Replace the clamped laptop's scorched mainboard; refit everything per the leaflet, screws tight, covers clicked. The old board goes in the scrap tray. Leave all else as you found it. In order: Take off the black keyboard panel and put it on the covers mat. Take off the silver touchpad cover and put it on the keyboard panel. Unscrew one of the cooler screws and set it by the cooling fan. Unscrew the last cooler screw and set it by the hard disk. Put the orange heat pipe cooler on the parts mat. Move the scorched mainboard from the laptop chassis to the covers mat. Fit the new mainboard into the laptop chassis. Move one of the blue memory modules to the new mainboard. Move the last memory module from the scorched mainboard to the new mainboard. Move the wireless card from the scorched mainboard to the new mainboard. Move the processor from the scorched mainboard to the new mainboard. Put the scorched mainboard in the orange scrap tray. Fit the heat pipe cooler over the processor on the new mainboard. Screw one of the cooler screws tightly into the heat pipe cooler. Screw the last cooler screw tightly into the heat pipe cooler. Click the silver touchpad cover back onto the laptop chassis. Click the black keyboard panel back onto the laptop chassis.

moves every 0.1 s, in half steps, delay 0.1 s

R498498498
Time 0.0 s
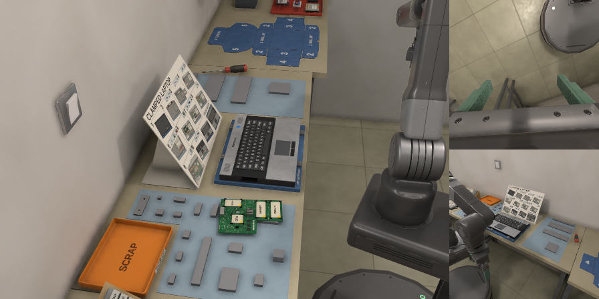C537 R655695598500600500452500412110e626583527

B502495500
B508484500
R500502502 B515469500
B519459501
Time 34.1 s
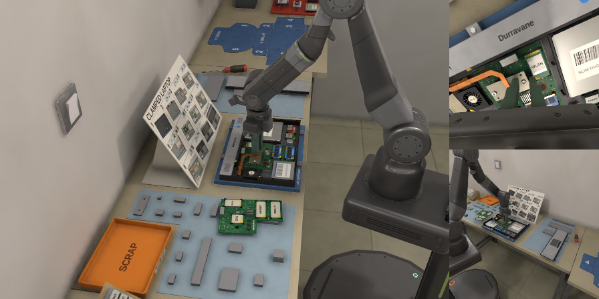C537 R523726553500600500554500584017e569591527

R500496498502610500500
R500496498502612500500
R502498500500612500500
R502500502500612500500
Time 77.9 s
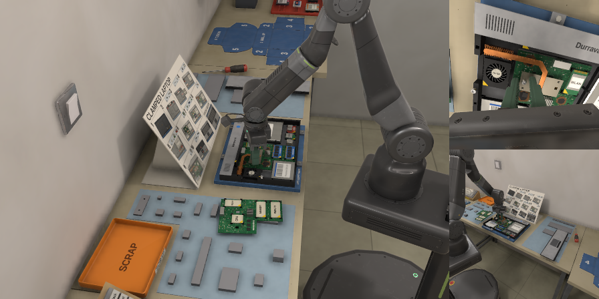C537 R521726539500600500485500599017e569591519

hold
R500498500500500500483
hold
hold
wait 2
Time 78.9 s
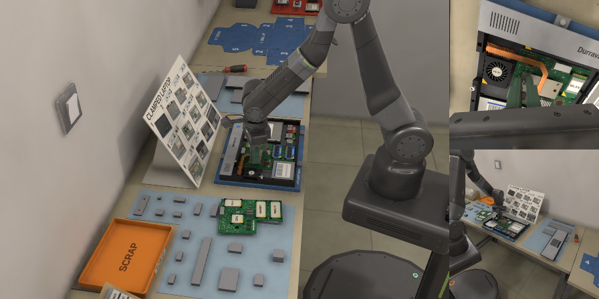C537 R521726539500600500471500596007e569591519

R502498500500390500500
R502498500500388500500
R502498500500388500500
R502498500500388500500
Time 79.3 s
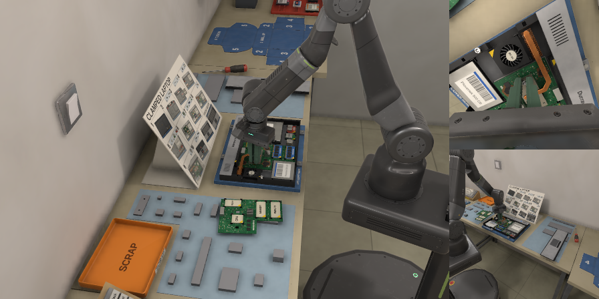C537 R521726539500600500410500544007e569591519

R502498500500388500500
R502498500500388500500
R502498500500388500500
R502498500500388500500
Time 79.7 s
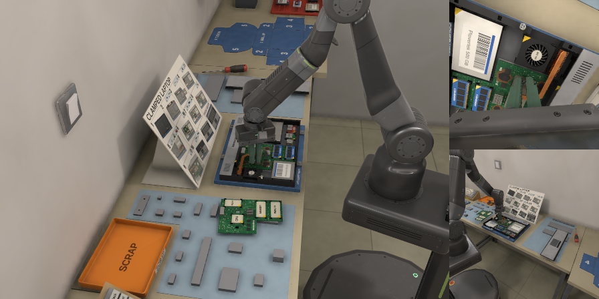C537 R521726539500600500407500463007e569591519

R502498500500388500500
R502498500498388500500
R500498500500388500500
R500498500500388500500
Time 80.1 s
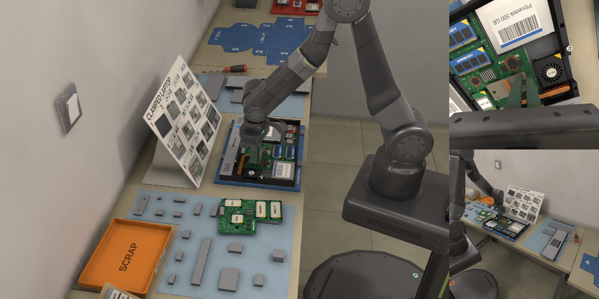C537 R521726539500600500465500406007e569590519

R500498500500388500500
R500498500500388500500
R500498500500388500500
R500498500500390500500
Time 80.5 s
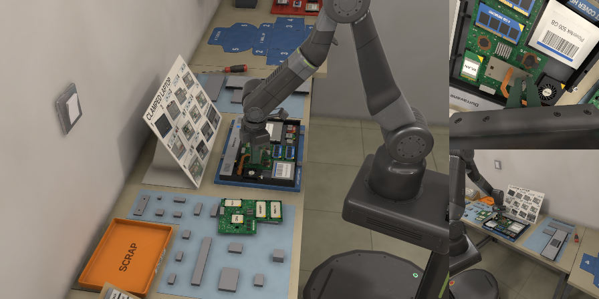C537 R521726539500600500546500411007e569591519

R500498500500390500500
R500498500500388500500
R502498500500388500500
R502498498498388502500
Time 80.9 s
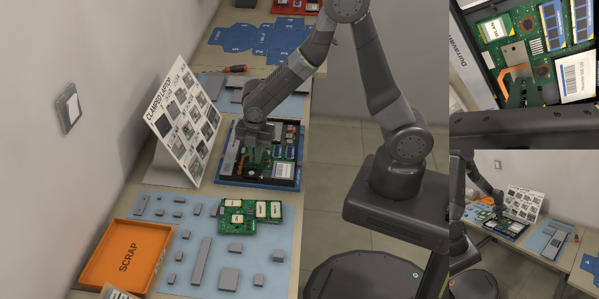C537 R521726539501600500597500474007e569591519

R502498498498388500500
R502498498500388500500
R502498498500388500500
R502498500500388500500
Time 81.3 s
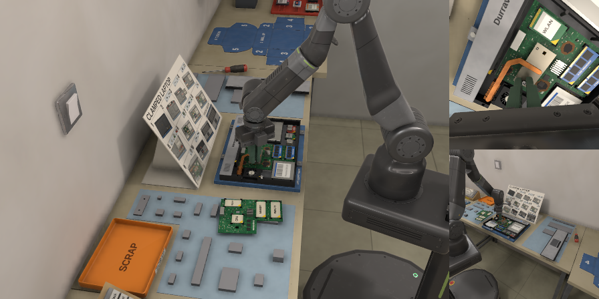C537 R521725539500600500584500554007e569591519

R502498500498388500500
R502498500498414500500
R502498500500458500500
hold
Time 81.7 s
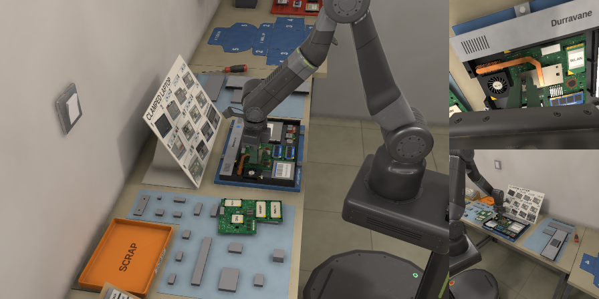C537 R521725539500600500530500595007e569591519

hold
R502498500500500500510
hold
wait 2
R502500500500508500500
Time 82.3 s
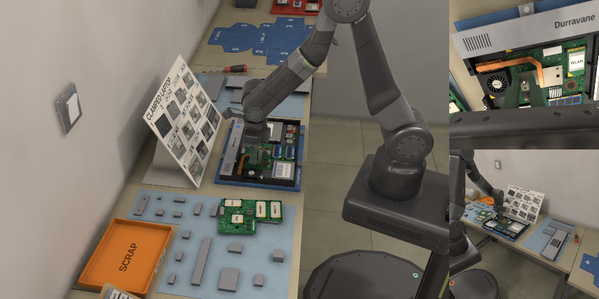C537 R521725539500600500528500596017e569590519

R502498500500544500500
R502498500500582502500
R502498500500600502500
R502498500500604500500
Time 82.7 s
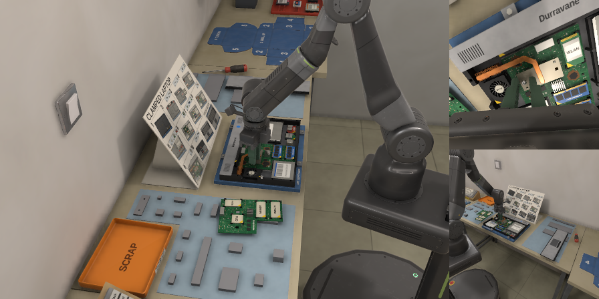C537 R521725539500600500556500583017e569590519

R502498500500604500500
R502498500500604500500
R502500500500604500500
R502500500500606500500
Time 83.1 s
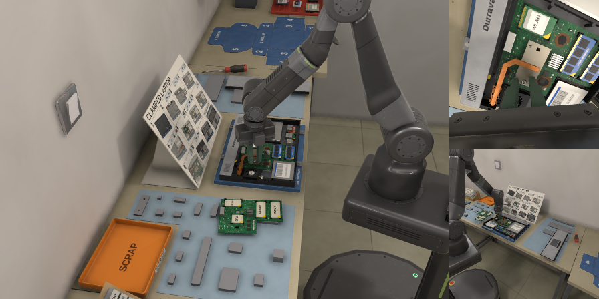C537 R521725539500600500598500519017e570590519

R502498500500606500500
R502498500500604500500
R502498500500604500500
R502500500500604500500
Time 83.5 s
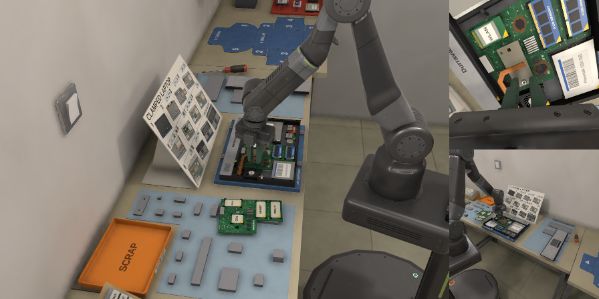C537 R521725539500600500583500444017e570590519

R502500500500604500500
R502500500500604500500
R502498500500604500500
R502498500500604500500
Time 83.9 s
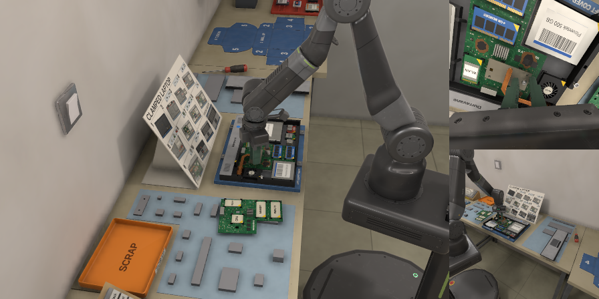C537 R521725539500600500520500402017e569590519

R502498500500606500500
R500498500500606500500
R500500500500604500500
R502502500500596500500
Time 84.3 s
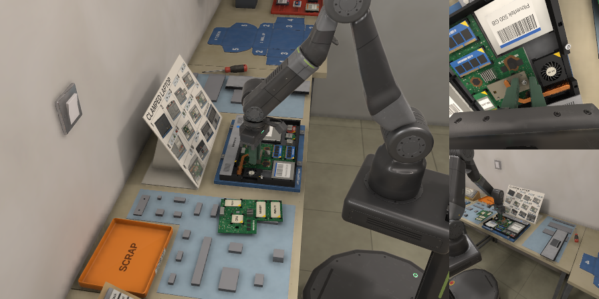C537 R521725539500600500445500417017e569590519

R502500500500562500500
hold
hold
R502500500500500502483
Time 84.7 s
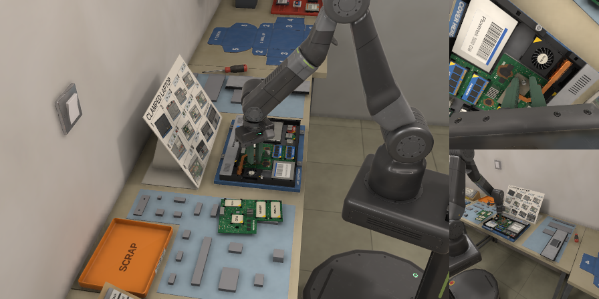C537 R521725539501600500413500451017e569591519

hold
hold
R502498500
hold
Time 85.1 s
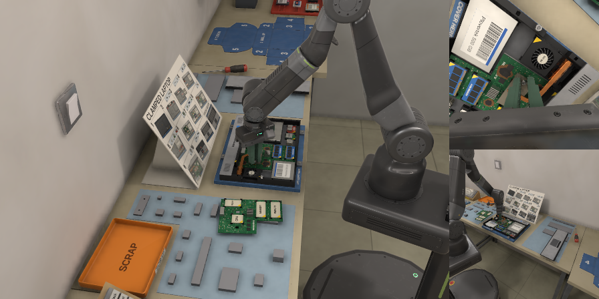C537 R521726539500600500413500451007e569590519

hold
R502498500500492500500
R502498500500452500500
R502498500500412500500
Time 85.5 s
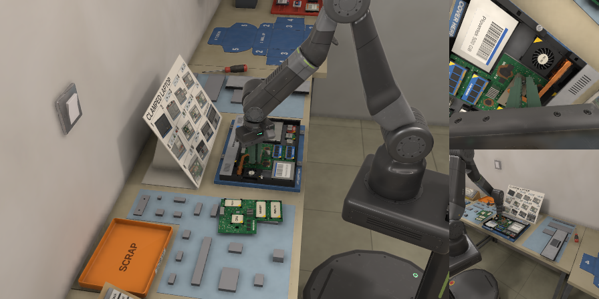C537 R521726539500600500414500449007e569590519

R502498500500394500500
R502498500500390500500
R502498500500388500500
R502498500500388500500
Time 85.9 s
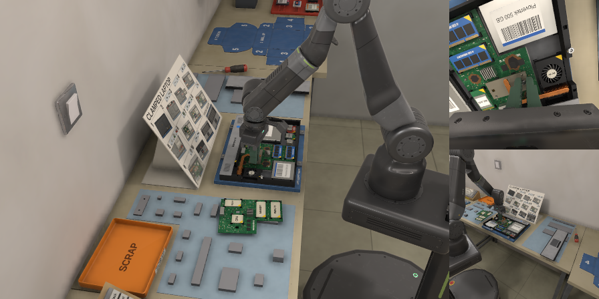C537 R521726539500600500470500405007e569591519

R502498500500388500500
R502498500500388500500
R502498500500388500500
R502498500500388500500
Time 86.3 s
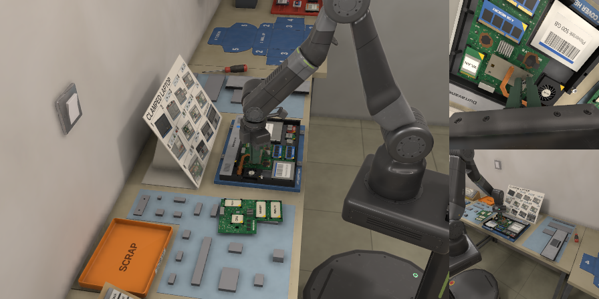C537 R521726539500600500560500420007e569591519

R502498500500388500500
R502498500500388500500
R502498500500388500500
R502496500498396500500
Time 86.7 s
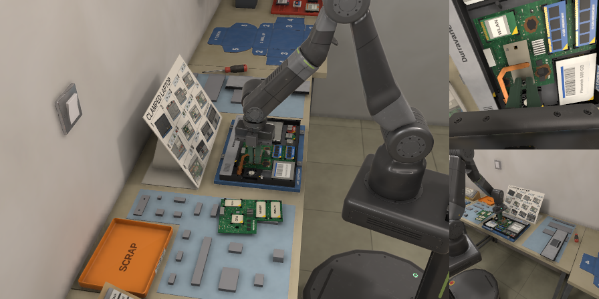C537 R521725539500600500598500480007e569591519

R502496500498434500500
R502496500500476502500
R502496500
hold
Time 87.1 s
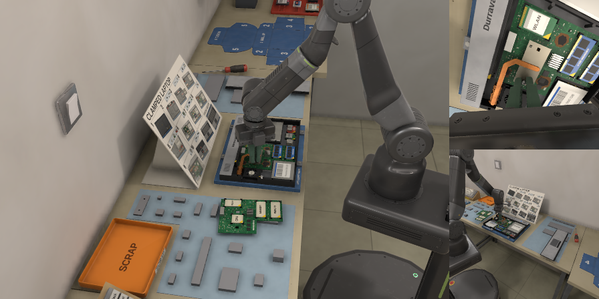C537 R521725539500600500595500530007e570590519

hold
hold
R502492500
R502484498
R506480490500506500500
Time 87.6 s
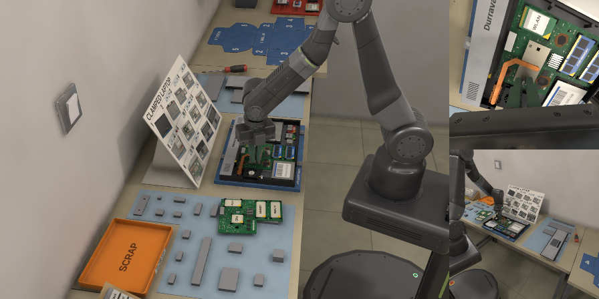C537 R521724539500600500595500530007e570590519

R514482478500514500500
R522488464500522500500
R528496454500528500500
R530498448500532500500
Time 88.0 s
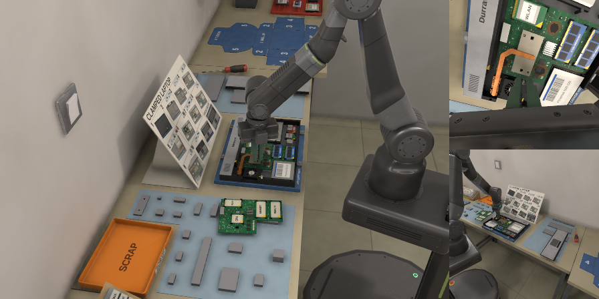C537 R523721534500600500598500520007e575587516

R530498448498532500500
R530498448498532500500
R528500452500530500500
R522502462500524500500
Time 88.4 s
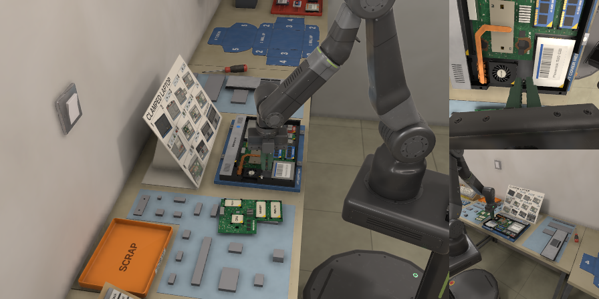C537 R529721523500600500600500496007e580585511

R516502474498516500500
R510500488498508500500
hold
R500500500
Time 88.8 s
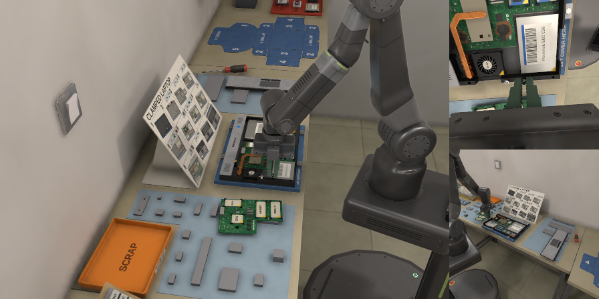C537 R533721517500600500599500484007e582584509

hold
hold
hold
R500504500
R500508500
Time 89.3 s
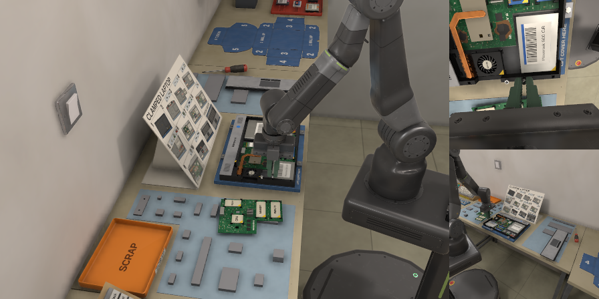C537 R533721517500600500599500484007e582585509

R500510500
R502510500
R502506500
hold
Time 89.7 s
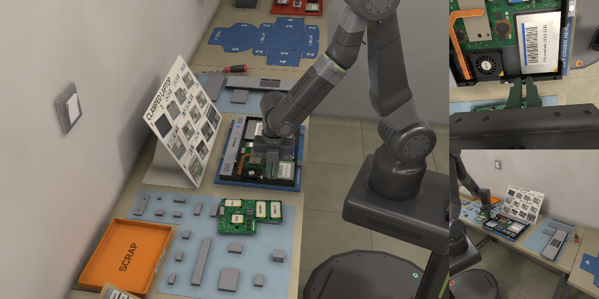C537 R533723517500600500599500484007e580585508

hold
R502500500500500500507
R502500500500500500510
hold
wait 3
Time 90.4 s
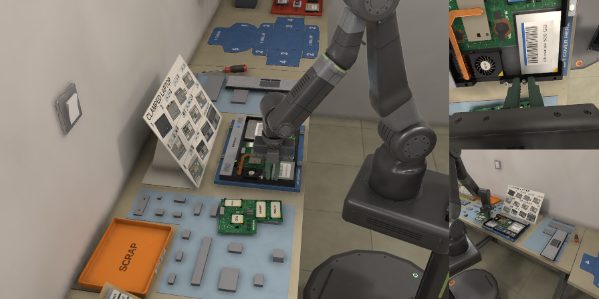C537 R533724517500600500599500484017e580586508

hold
R498488508
R492480520
R480484546
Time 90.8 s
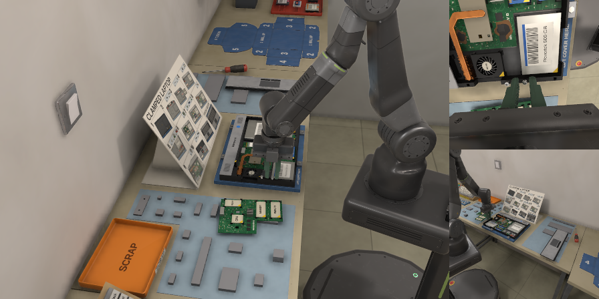C537 R532722518500600500599500484017e580585508

R466494570500500500525
R458500584
R460504584
R472506564
